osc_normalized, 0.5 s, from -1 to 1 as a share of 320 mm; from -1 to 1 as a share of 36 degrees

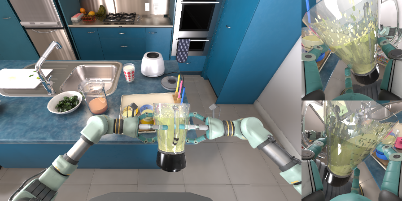R 471 -136 151, 17 96 -21, 54 -27 -80, 122, tips 0 -75 146, 55 46 144, -42 44 145. L 473 -35 146, 10 -98 -19, -56 -21 80, 120, tips 0 76 146, 50 -46 145, -44 -41 145. Base. Head 0 43. Camera 111 -2 644, 73 0 -69, 0 -100 0

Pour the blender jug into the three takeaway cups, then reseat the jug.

[0.012, 0.000, 0.162, 0.006, -0.377, -0.005, -0.51, 0.000, 0.000, 0.000, 0.000, 0.000, 0.000, 0.000, 0.000, 0.000, 0.015, 0.000, 0.166, -0.004, -0.373, 0.004, -0.47, 0.000, 0.000, 0.000, 0.000, 0.000, 0.000, 0.000, 0.000, 0.000, 0.000, 0.000, 0.000, 0.000, 0.000]
